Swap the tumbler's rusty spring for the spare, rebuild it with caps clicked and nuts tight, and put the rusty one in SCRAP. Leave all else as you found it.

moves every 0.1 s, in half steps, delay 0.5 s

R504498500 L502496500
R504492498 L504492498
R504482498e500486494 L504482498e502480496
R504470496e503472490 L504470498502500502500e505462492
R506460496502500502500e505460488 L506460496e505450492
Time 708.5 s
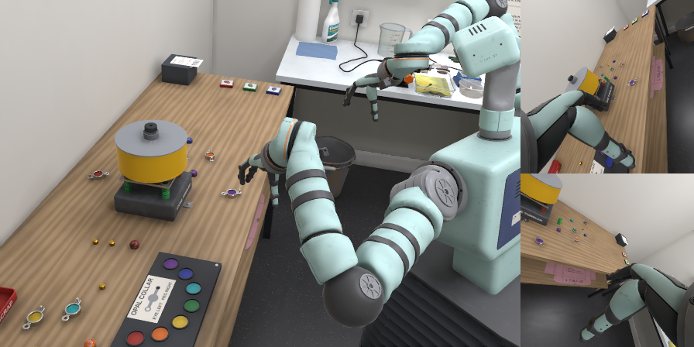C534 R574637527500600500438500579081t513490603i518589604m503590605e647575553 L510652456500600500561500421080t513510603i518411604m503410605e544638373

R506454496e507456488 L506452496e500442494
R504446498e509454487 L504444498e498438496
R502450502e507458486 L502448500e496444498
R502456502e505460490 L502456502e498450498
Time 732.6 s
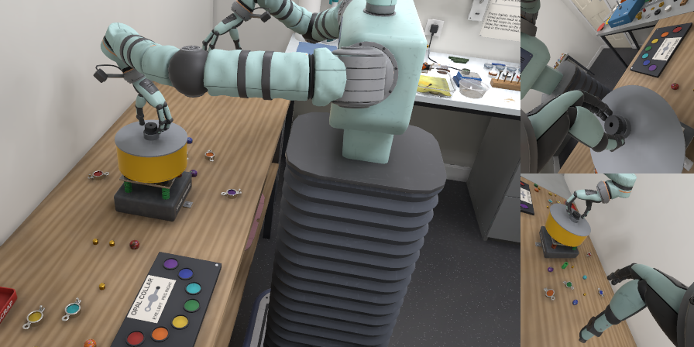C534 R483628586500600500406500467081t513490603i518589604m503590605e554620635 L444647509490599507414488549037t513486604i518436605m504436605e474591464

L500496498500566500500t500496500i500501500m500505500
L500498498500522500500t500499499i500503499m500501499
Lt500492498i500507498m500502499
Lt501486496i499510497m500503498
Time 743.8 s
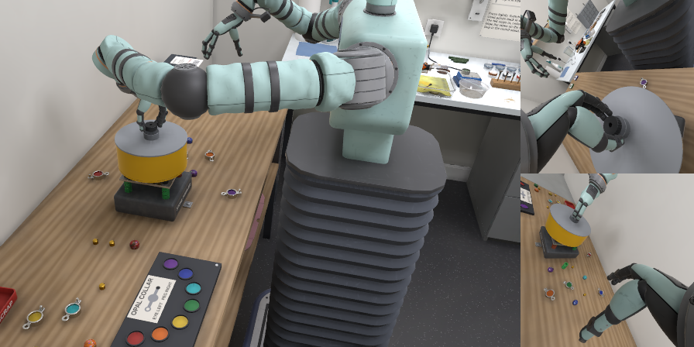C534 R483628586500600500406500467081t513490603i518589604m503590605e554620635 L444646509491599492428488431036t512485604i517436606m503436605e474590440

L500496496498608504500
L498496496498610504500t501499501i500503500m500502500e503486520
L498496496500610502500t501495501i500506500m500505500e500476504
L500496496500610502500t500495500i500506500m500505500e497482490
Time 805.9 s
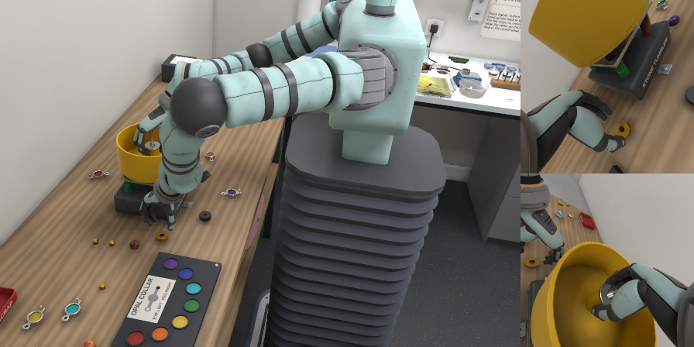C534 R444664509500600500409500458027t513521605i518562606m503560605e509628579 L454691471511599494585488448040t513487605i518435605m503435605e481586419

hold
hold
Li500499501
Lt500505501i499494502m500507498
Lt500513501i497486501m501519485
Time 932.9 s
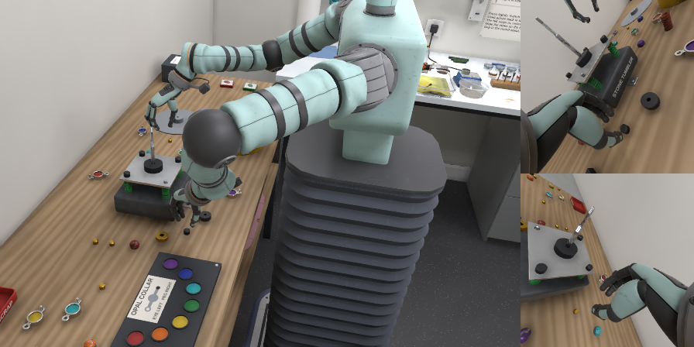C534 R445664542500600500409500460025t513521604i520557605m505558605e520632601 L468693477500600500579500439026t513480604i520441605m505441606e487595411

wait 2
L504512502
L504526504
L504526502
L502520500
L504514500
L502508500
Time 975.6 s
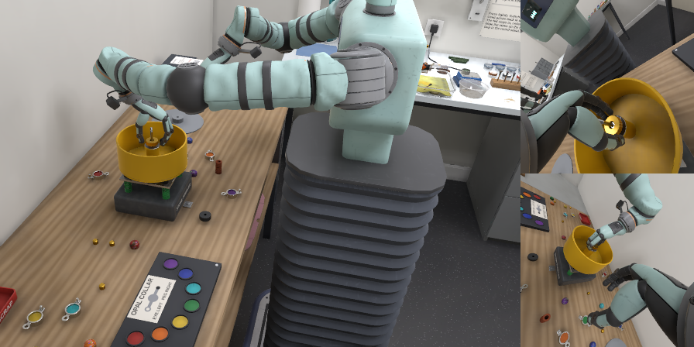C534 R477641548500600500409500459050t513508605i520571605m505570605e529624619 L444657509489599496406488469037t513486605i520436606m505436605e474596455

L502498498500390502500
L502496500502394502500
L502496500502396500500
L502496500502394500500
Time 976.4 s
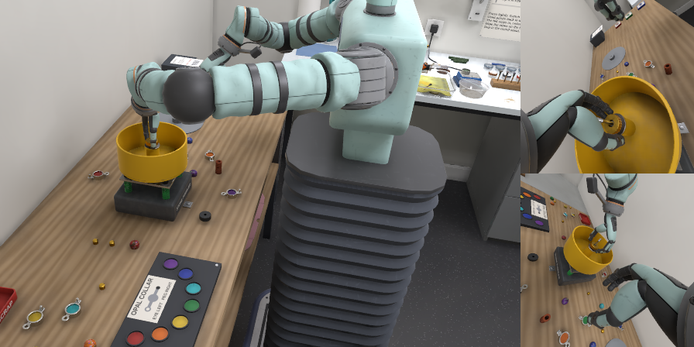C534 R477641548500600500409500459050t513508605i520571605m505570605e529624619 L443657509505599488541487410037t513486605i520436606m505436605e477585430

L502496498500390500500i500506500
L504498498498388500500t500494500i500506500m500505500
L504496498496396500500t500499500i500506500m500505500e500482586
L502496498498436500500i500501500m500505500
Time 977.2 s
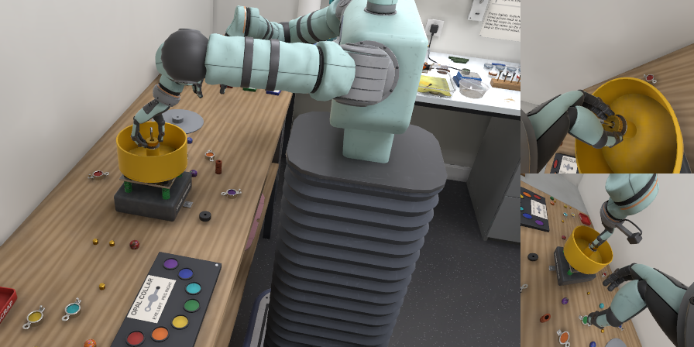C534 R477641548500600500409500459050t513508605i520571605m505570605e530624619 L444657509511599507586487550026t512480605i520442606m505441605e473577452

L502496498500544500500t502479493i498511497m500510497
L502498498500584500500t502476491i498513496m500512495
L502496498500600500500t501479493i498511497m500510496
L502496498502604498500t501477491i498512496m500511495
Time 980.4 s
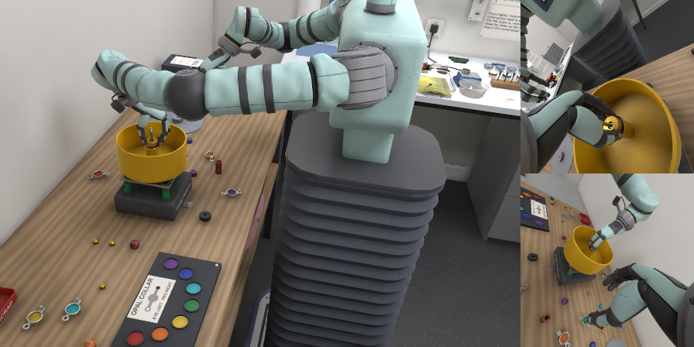C534 R477641548500600500409500459050t513508605i520571605m505570605e530624619 L444657509489599496406488467020t513477604i521446605m504444605e474598454

hold
hold
hold
R495510518500504500500 L504496500500520500500
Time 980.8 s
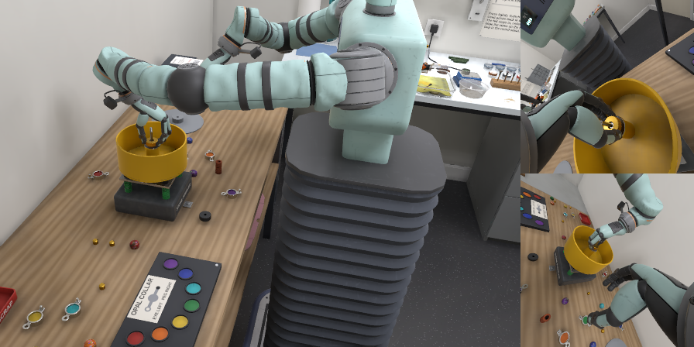C534 R477641548500600500409500459050t513508605i520571605m505570605e529625619 L443657509488599499401488488020t513477604i521446605m505444605e474597459

R485524537500506500500 L504496500500542500500
R476536556500510500500 L504496500500550502500
R471548570500512500500 L504496500500550502500
R468552578500514502500 L504496500500548500500
R466554580502514502500 L504496500500546500500
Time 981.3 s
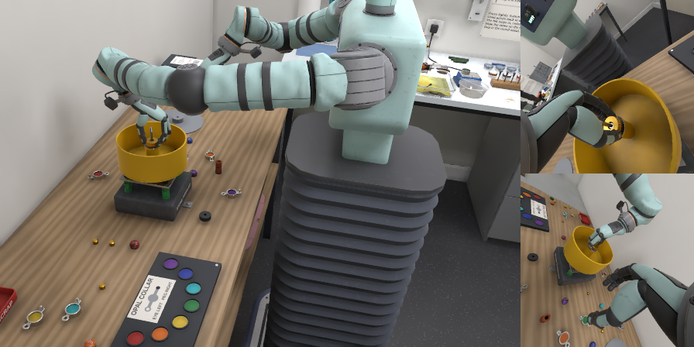C534 R477641548500600500409500459050t513508605i520571605m505570605e529624619 L443657509489599498402488483020t512477604i521446605m505443605e474597458

R464554578502514500500 L504496498500530502500t495473489i498512496m500510495
R464554578500516500500 Lt496480493i498510497m500507497
R466552578500516502500 Lt497493498i500503499m500502499
R466552578502514502500 Lt499501500i501500500m500499500
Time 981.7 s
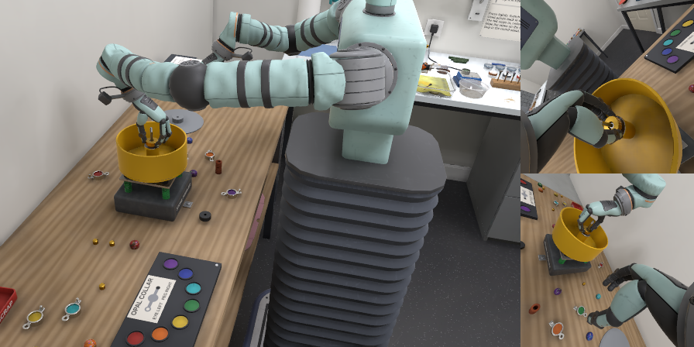C534 R471649560501600499406501466050t513508605i520571605m505570605e537628623 L443657509488599502402488516020t515478605i520446605m505444605e475597463

R464552578502514502500 Lt499501500i500499500m500499500
R464554576502514500500 Lt498501500i500498500m500498500
R464554576502514500500 Lt498502500i500498500m500497500
R464552576500514502500 Lt498505500i500495500m500494500
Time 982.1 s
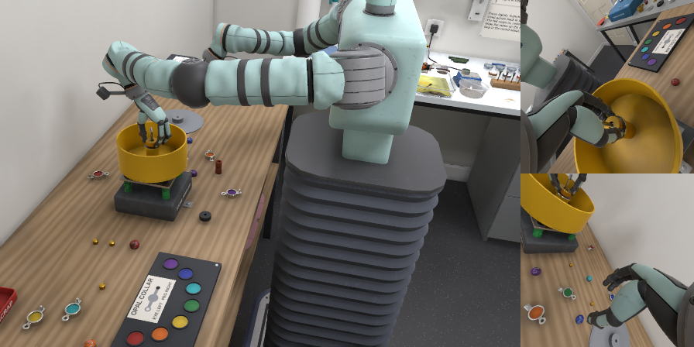C534 R463662578501600499403501477050t513508605i520571605m505570605e545630625 L444657509489599505408488537020t517478605i520445605m505445605e475597465

R467546568500514502500 Lt496507499i500493500m500494500
R472538558502512500500 Lt496505500
R479528543502508500500 Lt497501500
R486518527502506502500 L502496496500494500500i499499500
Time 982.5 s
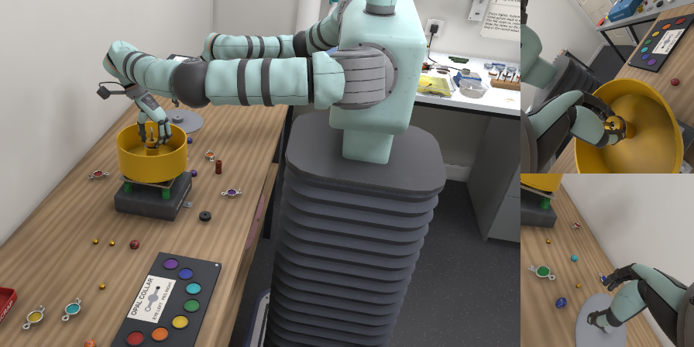C534 R455674596501600499401501487050t513508605i520571605m505570605e547632625 L444657509489599505408488537024t518480605i521443605m505443605e475597465

R491510515 L502496498500460500500
R495504510500502500500 L502498498500426500500
R498500502500502500500 L502498498500410500500
L502494498500406500500
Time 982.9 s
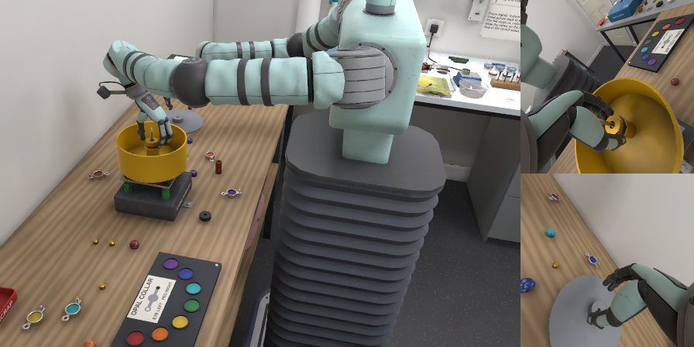C534 R447686612501600499400501497050t513508605i520571605m505570605e543633622 L444657509489599505408488537037t514486604i521437605m505437605e475597466

L502484498502402500500e499494428
L502474498502396500500e502482418
L502468498502392500500e504476416
L500468498502392500500e508472420
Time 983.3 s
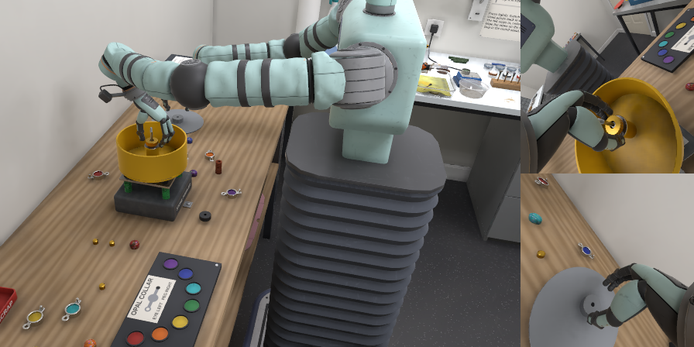C534 R445689617501600499400501500050t513508605i520571605m505570605e540633621 L444657509488599501401488509037t513486605i520436605m505437605e475597462

R502496500 L500468498502394500500e511464429
L500468498502394500500e512450443
L500468500502394500500
L500466500502394500500
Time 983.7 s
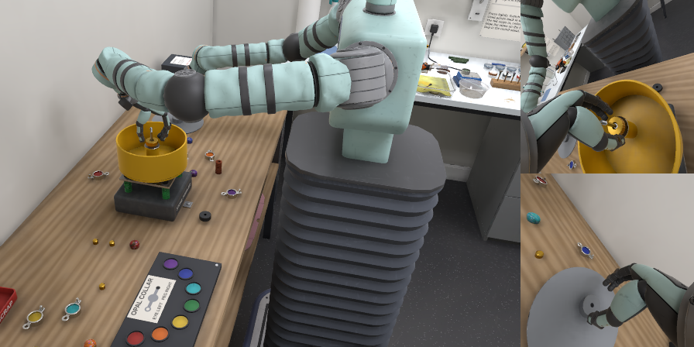C534 R444689616500600499400500500050t513508605i520571605m505570605e540632620 L444654509490599492422487438037t513486605i520436605m505437605e474595446

L502468498502394500500
L502470498502400500500
L500478500502436500500
L500490500
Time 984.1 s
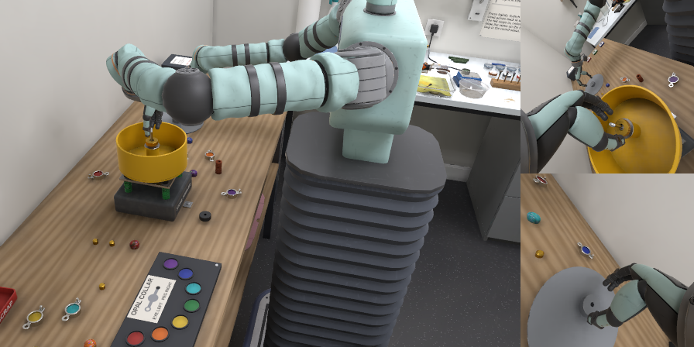C534 R444690617500600500400500500050t513508605i520571605m505570605e540632620 L443648509499599487493487401037t513486605i520436605m505437605e477586431

hold
hold
hold
hold
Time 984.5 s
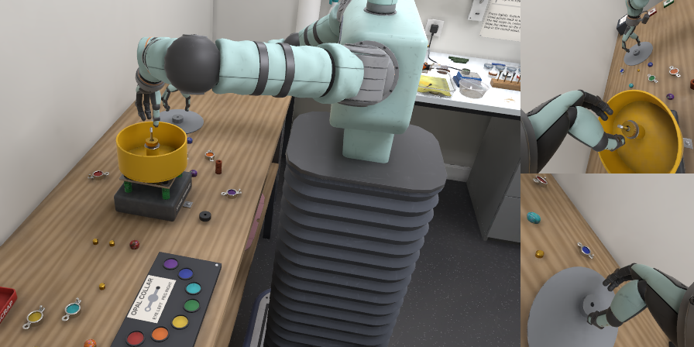C534 R444690617500600500400500500050t513508605i520571605m505570605e540632620 L444641509508599491565488425037t513486605i520436605m505437605e478571429

hold
R504516502
R504534504
R502534502
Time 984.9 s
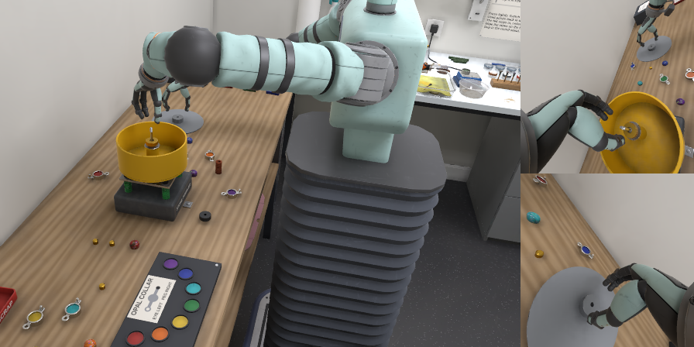C534 R444690617500600500400500500050t513508605i520571605m505570605e540632620 L443641509509599492572488432037t513486605i520436605m505437605e478570430

R502528500
R502518498
R502510498
R502504498
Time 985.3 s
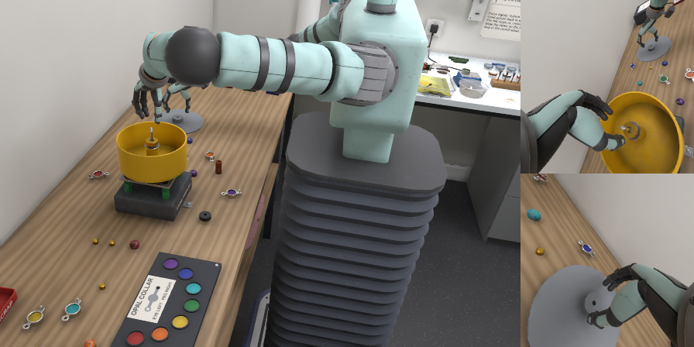C534 R445692617500600500400500500050t513508605i520571605m505570605e540633620 L443641509509599492572488432037t513486605i520436605m505437605e478570430

hold
hold
Rt500504500i500498500m500497500
Rt500507500i500495500m500495500
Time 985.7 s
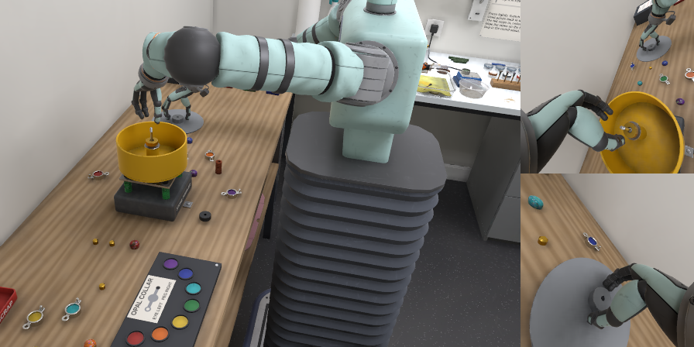C534 R444699617500600500400500500050t513508605i520571605m505570605e538635617 L443641509509599492572488432037t513486605i520436605m505437605e478570430

Rt500506500m500495500
Rt500505500i500495500m500495500
Rt500504500i500495500m500495500
Rt500504500i500495500m500495500
Rt500504500i500495500m500495500
Rt500499500i500495500m500499500
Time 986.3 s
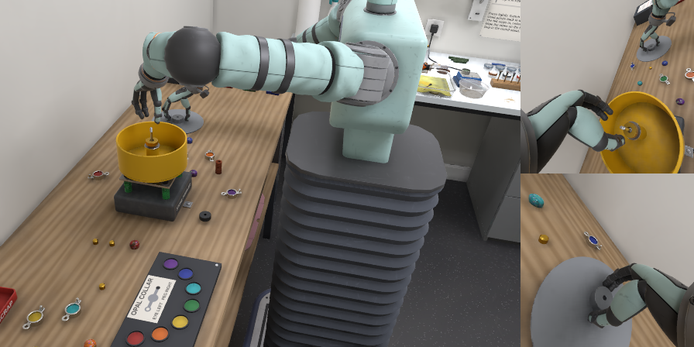C534 R444699617500600500400500500045t513511605i520569605m505568605e538635616 L443641509509599492572488432037t513486605i520436605m505437605e478570430

Rt500504499i500498499m500498499
Rt501513497i500495499m500495498
Rt501520495i499493498m500492497
hold
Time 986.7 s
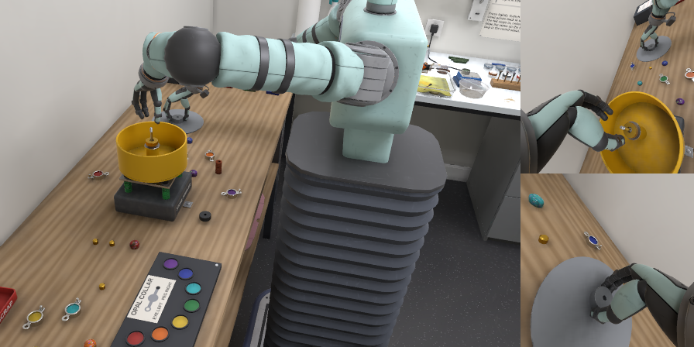C534 R445699617500600500400500500033t513516605i520562606m505562605e538635616 L443641509509599492572488432037t513486605i520436605m505437605e478570430

Ri499491498m500491497
Rt501518495
hold
Rt502519495i499491498m500490497
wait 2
Rt502520495m499490497
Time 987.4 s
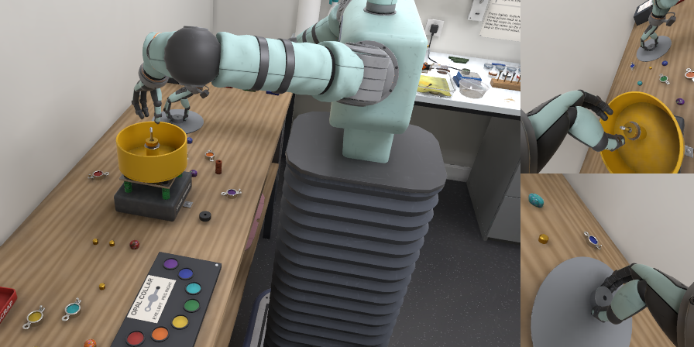C534 R445699617500600500400500500029t513518604i520560605m505560605e538635616 L443641509509599492572488432037t513486605i520436605m505437605e478570430

R502494498i498490498
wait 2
R502482498 L509486481502500502500
R502466498 L517474459504500504500
R503444492 L523460437506500506500
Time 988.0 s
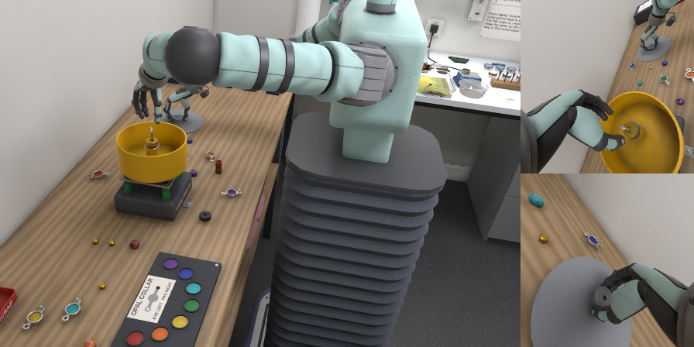C534 R445699617500600500400500500029t513518604i520560605m505560605e538635616 L443641509509599492572488432037t513486605i520436605m505437605e478570430

R503422484502496500500 L526452424508500507500
R503412466500492500500 L526454426508500507500
R500410446500490500500 L523462436506500504500
R499414428500490500500 L517470453504500502500
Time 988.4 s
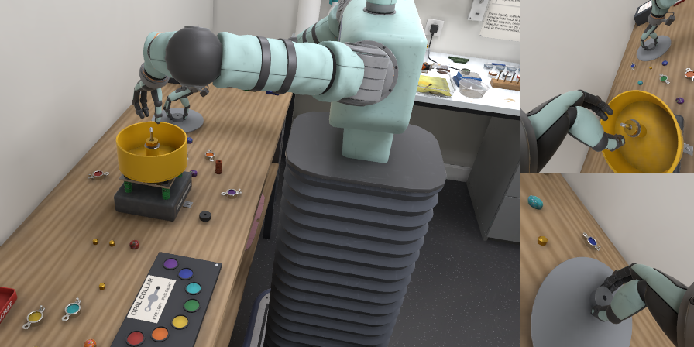C534 R444697618500600500400500500029t513518604i520560605m505560605e539635617 L444639507507599493572490432037t513486605i520436605m505437605e479569428

R498424418500490500500 L510478469502500502500
R498432412498490500500 L508486479
R501436408498488500500 L507490486500500502500
R501442404500488500500t500520495 L505492492
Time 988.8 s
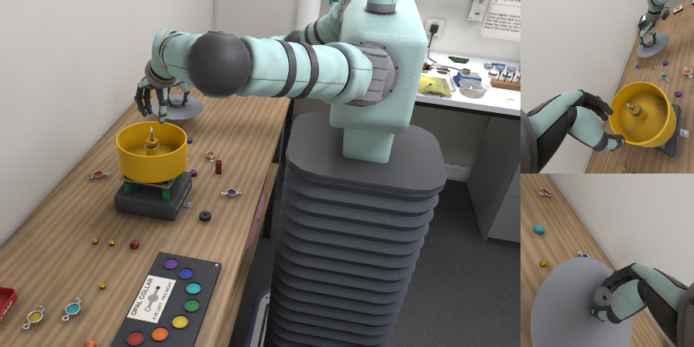C534 R445681612500600500400500496029t513518604i520560605m505560605e541631622 L449630492502600498573498432037t513486605i520436605m505437605e489565411

R501444404500490500500 L504496498500500500500
R501446402498490500500
R501450400498490500500 L502498500
R502454398500488500500e449496454
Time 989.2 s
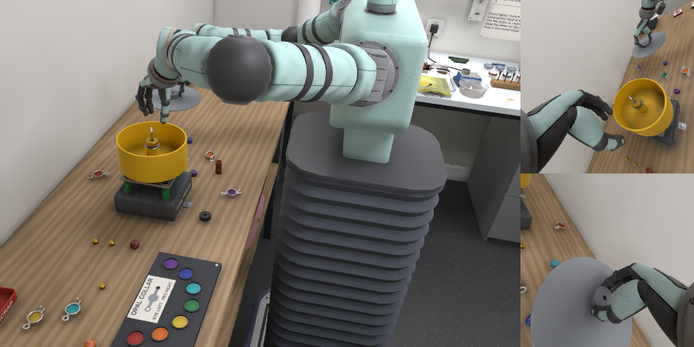C534 R444665594500600500401500489029t513518604i520560605m505560605e537628622 L451626485500600500573500432037t513486605i520436605m505437605e496563403

R500454398500488500500
R502456398498490500500
R502460398498490500500
R502464398500490500500
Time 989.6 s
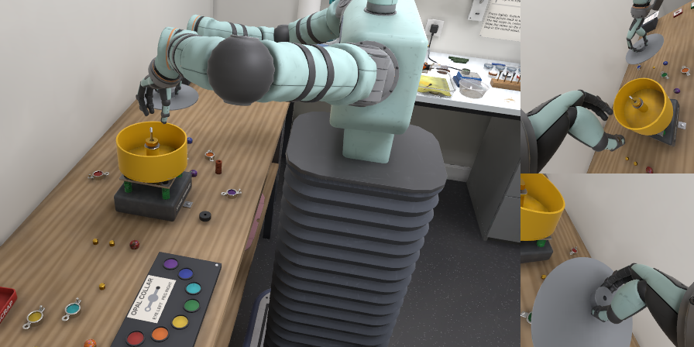C534 R444654572500600500402500481029t512518604i520560605m505560605e529626617 L451626485500600500573500432037t513486605i520436605m505437605e497563403

R502466396500490500500
R502468396498488500500
R502474396498488502500
R501484404500490502500
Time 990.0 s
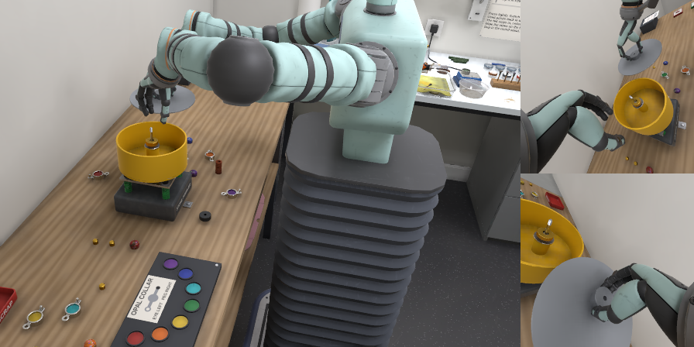C534 R444645549500600500404500473029t512518604i520560605m505560605e518624607 L451626485500600500573500432037t513486605i520436605m505437605e497563403

R502492418500492500500
R504504444498494500500
R504514470e497500482
R503518490e498496500
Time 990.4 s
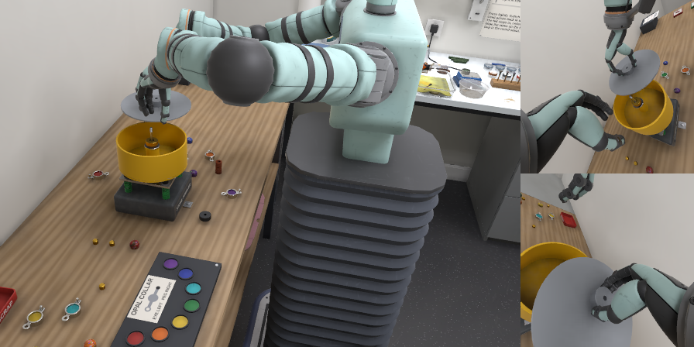C534 R444638526501600500406500465029t512518604i520560605m505560605e508619593 L451626485500600500573500432037t513486605i520436605m505437605e497563403

R502514500e498494506
hold
hold
R504496502
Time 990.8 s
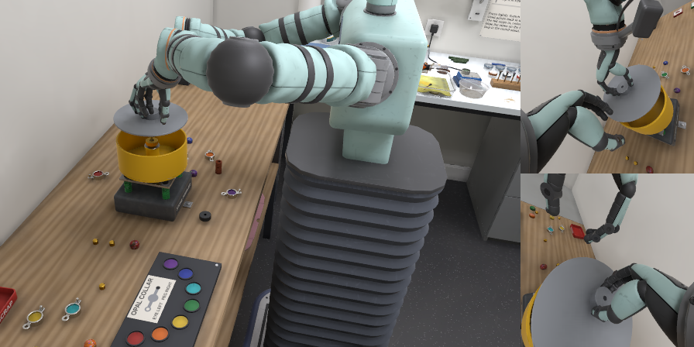C534 R444639509501600500408501460029t512518604i520560605m505560605e503617579 L451626484500600500573500432037t513486605i520436605m505437605e497563403

hold
hold
hold
hold
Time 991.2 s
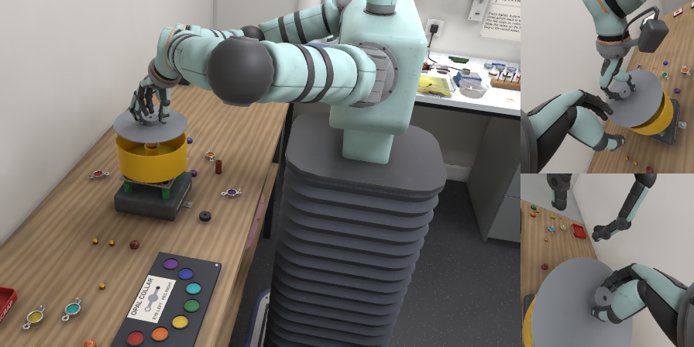C534 R444642509500600500408500460029t512518604i520560605m505560605e503616580 L451626485500600500573500432037t513486605i520436605m505437605e497563403

hold
hold
R504496504 L504496502
L504496504
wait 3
R504506500 L515514493500498500500t500501500i500499500m501498501
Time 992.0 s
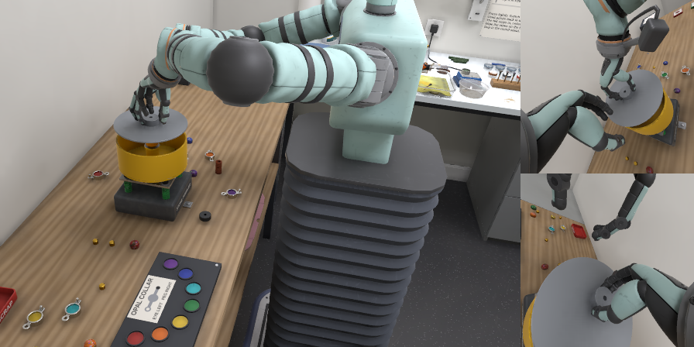C534 R444642509500600500408500460029t512518604i520560605m505560605e503616580 L451626485500600500573500432037t513486605i520436605m505437605e497563403

R504512498 L525534484498496498500
R504512498t502520494 L538552481498492498500
R504510500 L545568481498490498500t500501500m500499500
R504506502 L547580487496492496500e492534497
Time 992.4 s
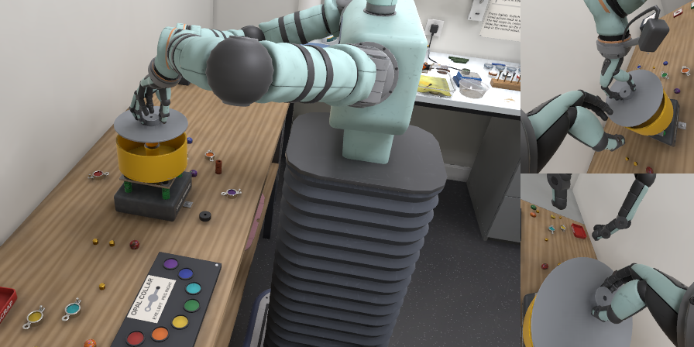C534 R444642509500600500408500460029t512518604i520560605m505560605e503616580 L451626485500600500573500432037t513486605i520436605m505437605e496563403

L548584496496492496500
L546584503496490496500
L543586511496490496500
L541586519496490498500
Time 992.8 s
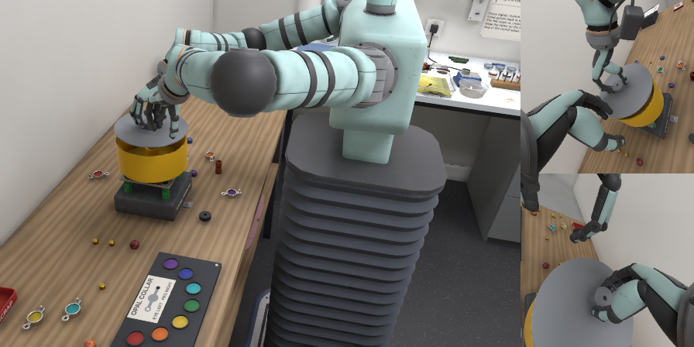C534 R444645509500600500408500460029t512519604i520560605m505560605e503618580 L457635481501600499576499435039t513486605i520435605m506435606e498566400

L538586525496490498500
L536586529498490496500
L530584532498490496500e479576545
L524574532498492498500
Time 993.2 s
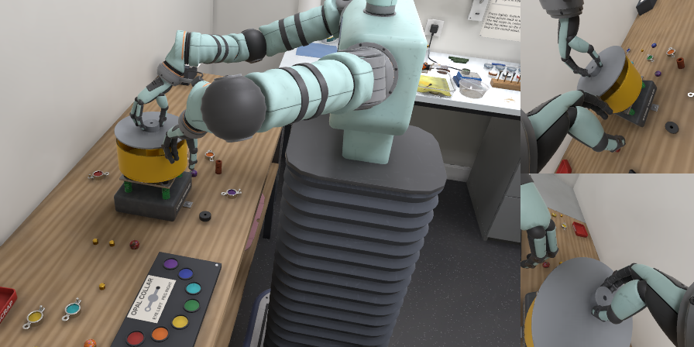C534 R444646509500600500408500460029t512519604i520560605m505560605e504618580 L467655480505600497580494441040t513487605i520435605m506434606e495576401

L518562529498494498500
L512546521498496498500
L509530513498496500500
L506520506
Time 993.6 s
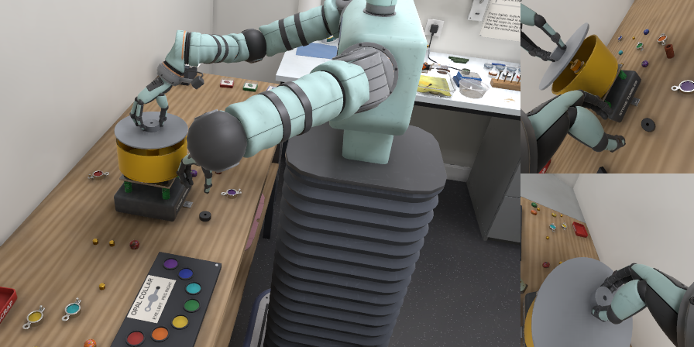C534 R444646509500600500408500460029t512519604i520560605m505560605e504618580 L475675486508600495584490447040t513487605i520435605m506434606e489593407

L504512504500498500500
L502504502
hold
hold
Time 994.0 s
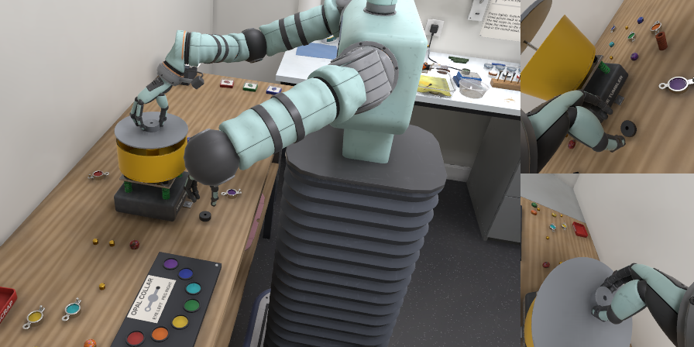C534 R444646509500600500408500460029t513519604i520560605m505560605e504618580 L478688491510599494586488451040t513487605i520435605m506434606e487606415

hold
hold
hold
hold
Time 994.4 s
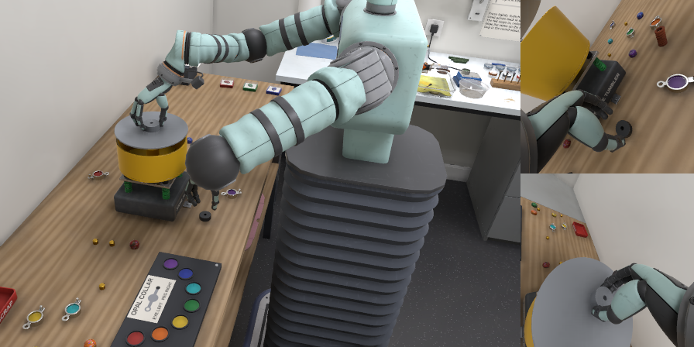C534 R444646509500600500408500460029t513519604i520560605m505560605e504618580 L478691492511599494587488452040t513487605i520435605m506434606e487610417

R504506502t502518495 L504514500
R504516502 L506532500
R504518502t502517496i499491498m500491497 L506532500e501518510
R504520502 L502524500
R502522502t502516496 L500518502
R502512502 L502512500
hold
Rt501516496
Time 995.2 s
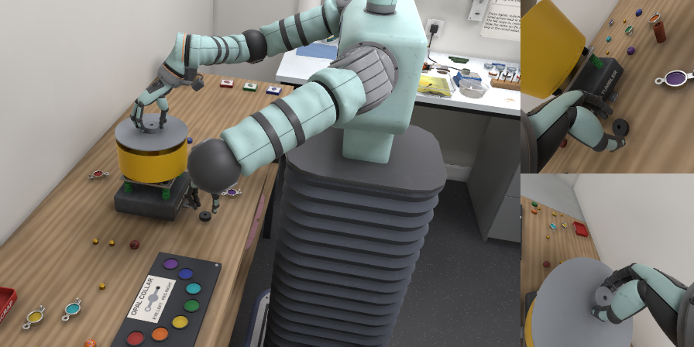C534 R444647509500600499408500460029t513519604i520560605m505560605e504619580 L478695492511599494587488452040t513487605i520435605m506434606e488612417

R504496500 L502496502
Rt500508499i499495499m500496499 Lt500494500i500505500m500506500
Rt501500500i500499500m500499500
Rt500499500i500501500m500501500 Li500505500m500506500
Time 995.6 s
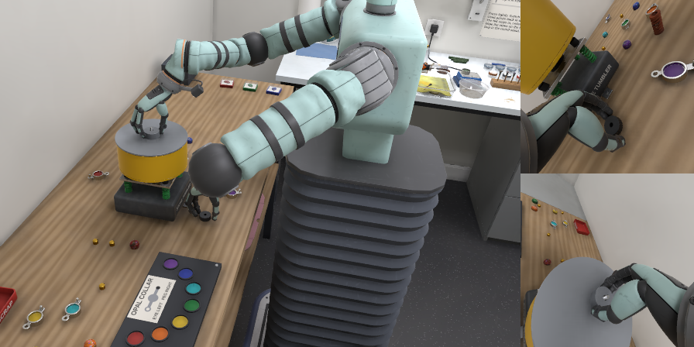C534 R444651509501600500408500460029t513519604i520560605m505560605e505621580 L478700491511599494587488452040t513487605i520435605m506434606e488615419

R504496502t500499500i500502500m500502500 Lt500495500i500505500m500506500
Rt500499500i500502500m500502500 Lt500495500i500505500m500506500
Rt500498500i500503500m500503500 Lt500498500i500505500m500503500
Rt500492500i500508500m500508500 Li500501500m500502499
